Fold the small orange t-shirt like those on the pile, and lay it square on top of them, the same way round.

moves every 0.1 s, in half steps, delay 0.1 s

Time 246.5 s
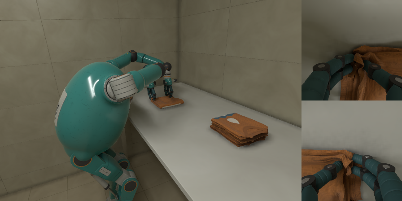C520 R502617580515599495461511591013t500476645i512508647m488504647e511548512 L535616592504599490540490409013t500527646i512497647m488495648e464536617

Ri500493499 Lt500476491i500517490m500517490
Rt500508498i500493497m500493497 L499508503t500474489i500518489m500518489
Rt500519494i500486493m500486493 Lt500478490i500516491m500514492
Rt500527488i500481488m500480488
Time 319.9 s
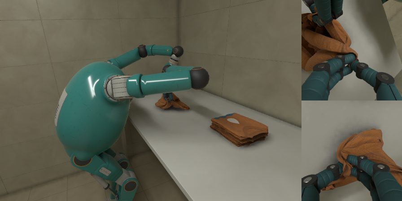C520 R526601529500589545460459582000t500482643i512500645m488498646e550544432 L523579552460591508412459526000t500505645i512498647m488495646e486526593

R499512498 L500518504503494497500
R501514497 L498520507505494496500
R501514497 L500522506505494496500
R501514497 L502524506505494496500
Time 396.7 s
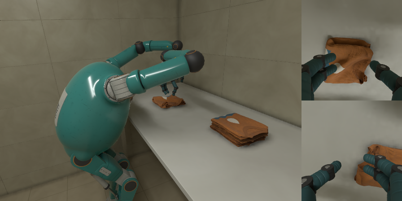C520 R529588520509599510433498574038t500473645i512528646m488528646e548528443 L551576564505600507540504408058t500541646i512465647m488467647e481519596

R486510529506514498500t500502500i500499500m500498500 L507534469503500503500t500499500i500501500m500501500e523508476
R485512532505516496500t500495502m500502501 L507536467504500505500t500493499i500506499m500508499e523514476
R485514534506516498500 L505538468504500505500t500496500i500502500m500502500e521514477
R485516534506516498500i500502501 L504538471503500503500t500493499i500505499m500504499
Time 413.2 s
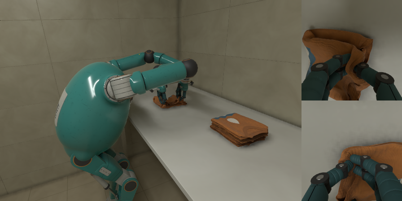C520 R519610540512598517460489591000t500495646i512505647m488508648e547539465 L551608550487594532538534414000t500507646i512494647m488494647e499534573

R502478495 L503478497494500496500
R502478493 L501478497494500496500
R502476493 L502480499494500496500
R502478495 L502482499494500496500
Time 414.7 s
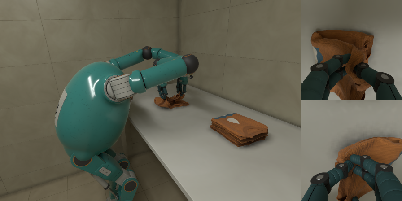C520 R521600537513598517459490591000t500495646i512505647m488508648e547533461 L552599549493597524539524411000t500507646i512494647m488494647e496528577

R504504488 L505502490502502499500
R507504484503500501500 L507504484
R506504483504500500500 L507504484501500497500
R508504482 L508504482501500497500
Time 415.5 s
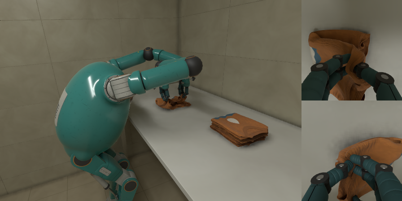C520 R523601530513597522459485590000t500495646i512505647m488508648e549534452 L555601543495596526539526412000t500507646i512494647m488494647e498529571

R509506475504500500500 L510506477501502497500
R511504474506498500500 L512504476503502497500
R511504474506500500500 L511504474
R513504473504500500500 L511504474504500499500
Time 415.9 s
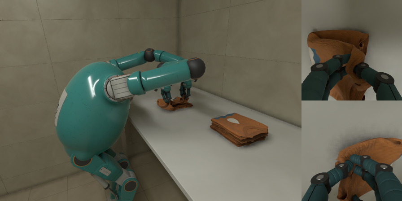C520 R526603525512596526459481589000t500495646i512505647m488508648e550535444 L557602537497596528539527412000t500507646i512494647m488494647e500531566

R513504473504500499500 L511504474503500497500
R512504471 L513502473
R511504472502500499500 L512502471
R511504474 L511504472501500497500
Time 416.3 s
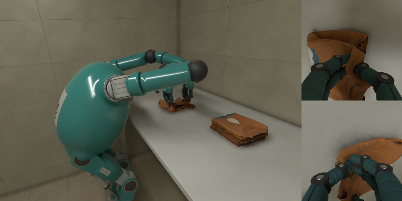C520 R528603519513595528459479589000t500495646i512505647m488508648e550536435 L560603532498596529539528412000t500507646i512494647m488494647e502533559

R513504473502500499500 L511504474
R513502473 L511502474
R511502472e493496466 L511502474501502497500
R511502474502500499500e491494467 L511502474
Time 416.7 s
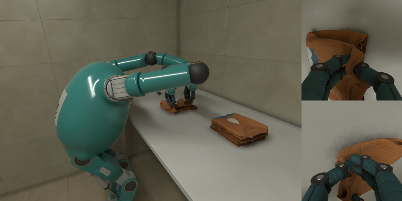C520 R531604513513595530459478588000t500495646i512505647m488508648e549537427 L562603526499596530539528412000t500507646i512494647m488494647e503535552

R512502476 L512502476
R509502475 L510502477499500498500
R510502477 L510500477501500497500
R511502479502500499500 L511500479501500497500
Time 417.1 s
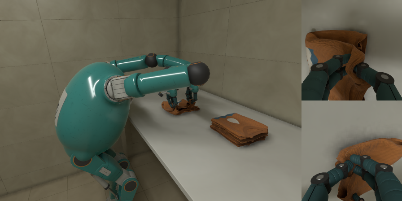C520 R533605508513594531458477588000t500496646i512505647m488508648e547536420 L565604520500595530539527412000t500507646i512494647m488494647e503537546

R509502479 L509502479
R507502480 L508502482
R508500482 L509500484501500497500
R509500484502500499500 L507500484
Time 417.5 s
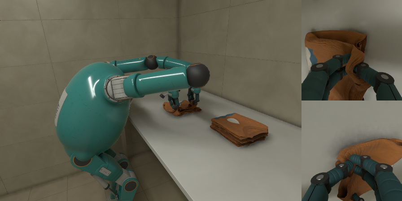C520 R535605503514594531458477588000t500496646i512505647m488508648e545537414 L567604516501595530540527412000t500507646i512494647m488494647e503540539

R506500487 L506500487
L503500492
hold
hold
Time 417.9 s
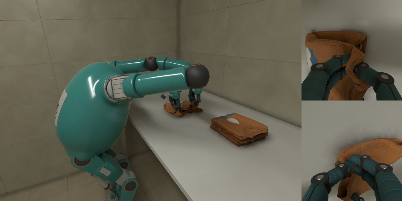C520 R536605501514594532458476588000t500496646i512505647m488508648e543537411 L568604514502595531540527413000t500507646i512494647m488494647e503542535

hold
R502500499
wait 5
R498494501 L501494502
R497486503 L499486503
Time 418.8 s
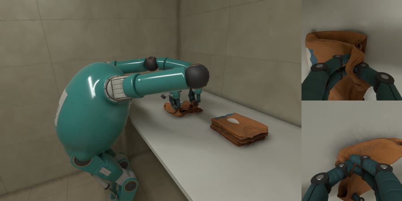C520 R536605501514594532458476588000t500496646i512505647m488508648e543537410 L568604514502595531540527413000t500507646i512494647m488494647e503542535

R498480505 L498482505498500501500
R498480505497500499500 L498480507
R498478505 L498478507497500499500
R497478508 L498478507
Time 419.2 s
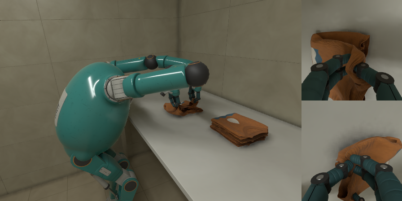C520 R536601502514594531458477588000t500496646i512505647m488508648e543535411 L567600515502595530540527412000t500507646i512494647m488494647e503539536

R497476510 L497478510
R497476510497500499500 L497478510
R495474510e501482519 L495476510497500499500
R494474511e500480515 L494474513
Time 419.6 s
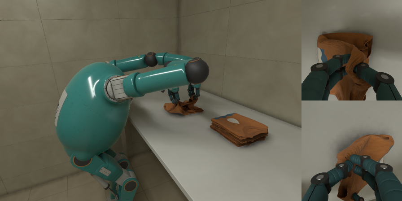C520 R535596504515594530458478588000t500496646i512505647m488508648e544533414 L567595517503596529540526412000t500507646i512494647m488494647e502535540

R494476513498502501500 L495476515
R494476513497502499500 L495478515498500501500
R493474516497500499500 L496476517496500500500
R492474518497500497500 L492476518495500498500
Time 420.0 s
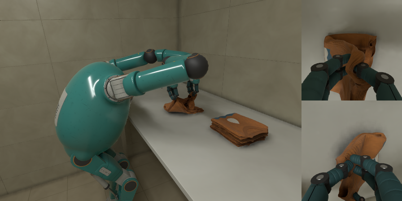C520 R534590507516595529459480589000t500496646i512505647m488508648e544529418 L566590520503596527540524412000t500507646i512494647m488494647e502531545

R490474519495500498500 L491476521495500498500
R489474521495500498500 L492476523493500498500
R489474521495502498500 L490478523493500498500
R490474523495502498500 L488478524493500498500
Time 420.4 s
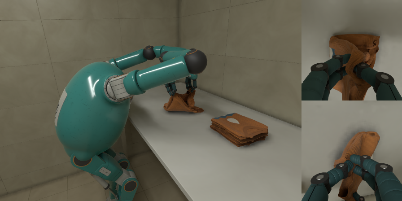C520 R532584511517595525459484590000t500496646i512505647m488508648e545526424 L564584525505597523540519410000t500507646i512494647m488494647e500526553

R489476526495500498500 L489478526495500498500
R487478527495500498500 L489478528494500496500
R485480527495502498500 L488482529492500497500
R487482527495502498500 L488484529493502498500
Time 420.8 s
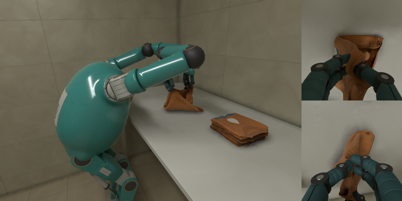C520 R529579517519596521459488590000t500496646i512505647m488508648e545522433 L562580530507598518541514410000t500507646i512494647m488494647e498522563

R488484529495500498500 L487488527495502498500e484484536
R488488529495500498500e493482542 L489488526495500498500e482484535
R487488527495500498500 L489490528493500498500
R489490526495500498500 L488492529493500498500
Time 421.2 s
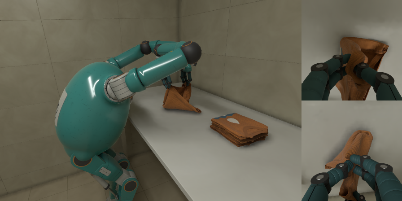C520 R527576523521596517459493591000t500496646i512505647m488508648e544518443 L559577536509599514540509409000t500507646i512494647m488494647e494518572

R489490526496502500500 L489492528495500498500
R487492527496502500500 L489492526495500498500
R487492527497500497500 L489492526495500498500
R487492527497500497500 L489494526495500498500
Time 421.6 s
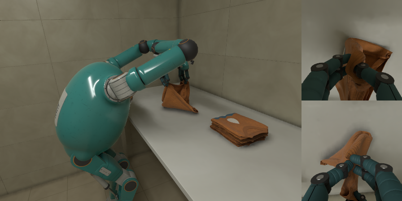C520 R524574528522597513460497592000t500496646i512505647m488508648e542516452 L557575542511599509540504408000t500507646i512494647m488494647e490517580

R489492526495500498500 L489494526496500500500
R490494523 L490496523496500500500
R490496523497500499500 L490496523495500498500
R489496521497502499500 L492496523
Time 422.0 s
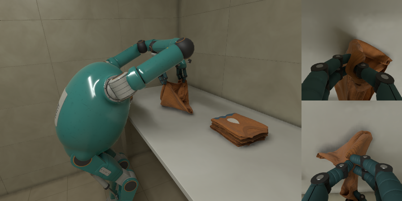C520 R522573534524597510460500592000t500496646i512505647m488508648e540515459 L555574547512599506540501408000t500507646i512494647m488495647e487517586

R489496521497502497500 L491498521497502499500
R490498519497500499500 L492500518497502499500
R492500518497500499500 L492500518496500500500
R493498516497500499500 L493498516
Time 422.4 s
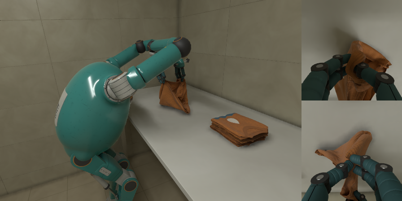C520 R520572538525597508461502592000t500496646i512505647m488508648e538514466 L553573552514599504539498408000t500507646i512494647m488495647e483517591

hold
R499500503 L499500503499500498500
hold
L500500500
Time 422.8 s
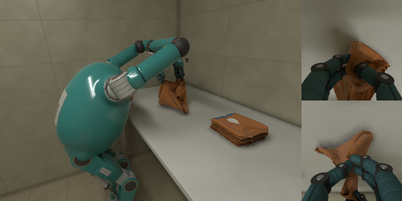C520 R519572540525597507461504592000t500496646i512505647m488508648e537514469 L552573554514599502539496408000t500507646i512494647m488495647e482518594

hold
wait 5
R498500505e494494507 L498500505
R494500513e490490513 L494500513
R492502518e490496519 L492502518498500501500
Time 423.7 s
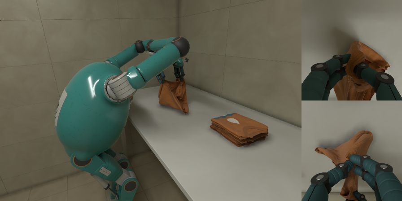C520 R519572540525597507461503592000t500496646i512505647m488508648e537514469 L552573554514599502539496408000t500507646i512494647m488495647e481518594

R492504518498500501500 L492502518
R492504518 L494504517498500501500
R490502519 L492504518
R491504521499500498500 L491504521498500501500
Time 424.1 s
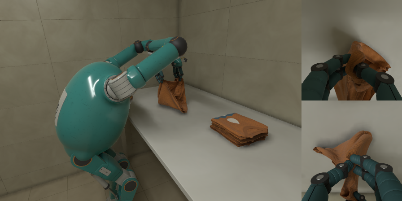C520 R517573544525597506461504592000t500496646i512505647m488508648e535513473 L550574558514599501540496408000t500507646i512494647m488495647e479518597

R489504521 L491504521
R490506523 L490506523498500501500
R490506523 L490506523498500501500
R490508523 L490506523498500501500
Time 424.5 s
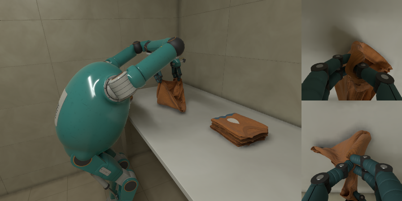C520 R515574549526596506461505592000t500496646i512505647m488508648e532514478 L548575562514599500540495408000t500507646i512494647m488495647e476519601

R488508524497500499500 L490506523498500501500
R488508524 L490508523496500501500
R489508526 L489510526
R491510525 L489510526498500501500
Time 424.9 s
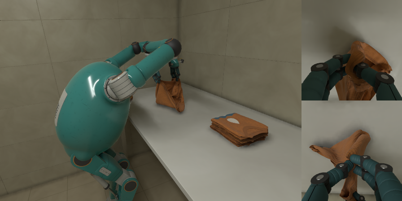C520 R513575554526596504461506592000t500496646i512505647m488508648e529515484 L546576567513599498540493408000t500507646i512494647m488495647e473520605

R488512524 L491510525497500499500
R488512524 L491510525e482504515
R489512526 L489512526498500501500e482500514
R489514526 L488512524496500501500
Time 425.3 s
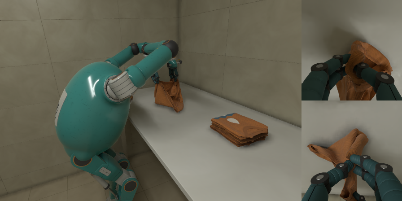C520 R510578560526596505461506592000t500496646i512505647m488508648e526517489 L544579573513599497539492408000t500507646i512494647m488495647e469522609

R489516526 L490514523
R488520524 L491518525498500501500
R488520524 L491518525498500501500
R488522524 L490520523
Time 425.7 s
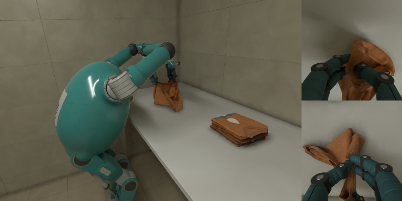C520 R508581565526596504461506592000t500496646i512505647m488508648e523520495 L542582578512599495539490409000t500507646i512494647m488495647e466523612

R488522524e482508520 L490522523498500501500
R490524523 L490524523496502500500
R490524523503500501500 L488524524
R490524523 L490522523498500501500
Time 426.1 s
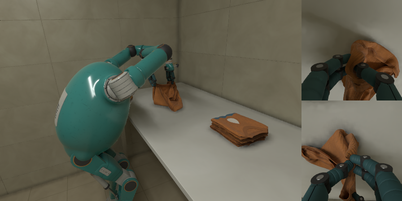C520 R505586570526596505461506592000t500496646i512505647m488508648e519523500 L539587584512599492539488409000t500507646i512494647m488495647e462526615

R489522521 L492522523498500501500
R489524521 L492524523498500501500
R490524523 L492524523498500501500
R492524523503500501500 L491522521
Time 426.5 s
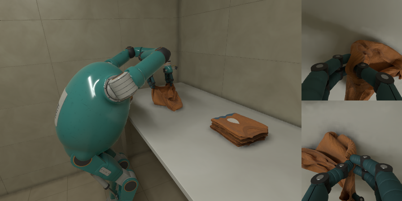C520 R503592575526596506461505592000t500496646i512505647m488508648e516527504 L537592589512599491539487409000t500507646i512494647m488495647e459529618

R491524521 L491522521498500501500
R492522518503500501500 L492522518
R492522518503500501500 L492522518499500503500
R492522518503500501500 L492522518
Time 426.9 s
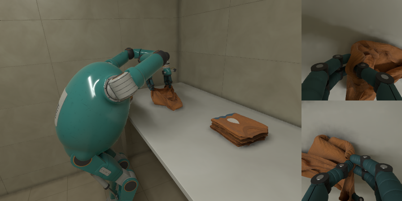C520 R501597580525597507460504592000t500496646i512505647m488508648e514531507 L535597593511599490539486409000t500507646i512494647m488495647e457531620

R491524516503500501500 L492522518
R491522516503500501500 L494522517499500503500
R492520518503500501500 L493520516
R494520517503500501500 L493520516
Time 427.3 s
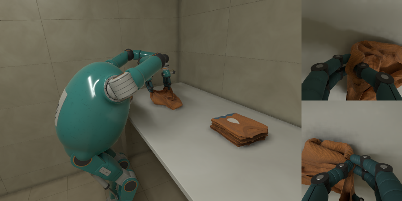C520 R499602584524597508460502592000t500496646i512505647m488508648e511535510 L534601597510599489539486409000t500507646i512494647m488495647e456534621

R493520516 L493520516
R492520514503500501500 L495518515499500503500
R492518514504498500500 L495518515e502500499
R494516513e488506509 L496516512499500503500
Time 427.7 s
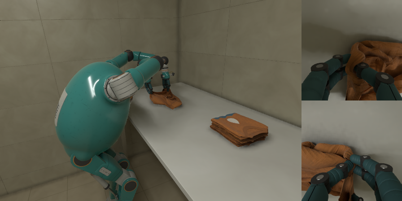C520 R498606588523597510460500592000t500496646i512505647m488508648e509538512 L532606600508599489539486409000t500507646i512494647m488495647e455536622

R494516513503500501500e487506510 L496514512
R494514513 L494514513499500503500
R495514510503500501500 L496516512
R495514510 L497514510499500503500
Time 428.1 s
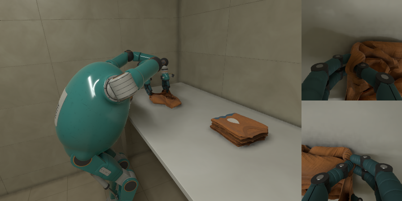C520 R497609590523597512460498592000t500496646i512505647m488508648e506540513 L531609603507599488539486409000t500507646i512494647m488495647e455536622

R497512510503500501500 L497510508
R498506505 L498506505
hold
hold
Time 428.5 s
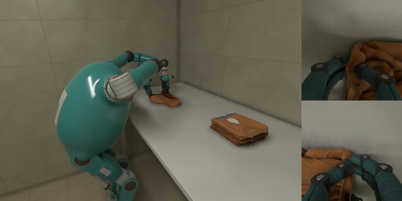C520 R496612592522597514460496591000t500496646i512505647m488508648e505542514 L531611605505599487539486409000t500507646i512494647m488495647e455537622

R500500500
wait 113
Rt500523487i500484492m500481491
Rt500518490i500488494m500484493
Rt500515492i500490495m500487494
Rt500513494i500492496m500488495
R497500499t500512495i500493497m500490496
R494498496t500510495i500494497m500491496
R491496495498500501500t500510496i500494498m500491497
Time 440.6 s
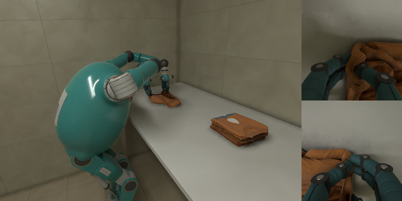C520 R495612592522597514460496591000t500495647i512505647m488508648e505542514 L531611605505599487539486409000t500507646i512494647m488495647e455537622

R491498495t500509496i500495498m500492497
R490498495
R491498495t500508497i500495498
R491498495
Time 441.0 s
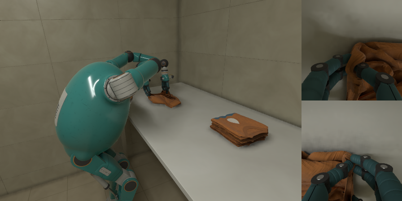C520 R493611591522597513460497591000t500495647i512506647m488508648e505541514 L531611605505599487539486409000t500507646i512494647m488495647e455537622

R491498495499500503500
R489496494m500492497
R489498494i500495498
R489498494
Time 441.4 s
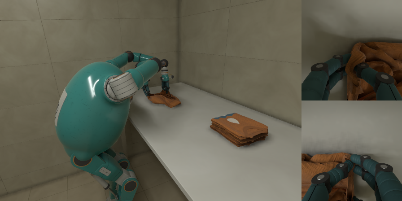C520 R492610590521597513460497592000t500495647i512506647m488508648e506541514 L531611605505599487539486409000t500507646i512494647m488494647e455537622

R489498494
R491498495
R490498495499500503500t500507497
R489498494
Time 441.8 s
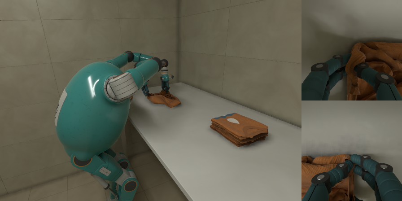C520 R490610589521597513460497592000t500495647i512506647m488508648e506540513 L531612605505599487539486409000t500507646i512494647m488494647e455537622

R488498492m500492497
R486498492
R487498494
R487498494
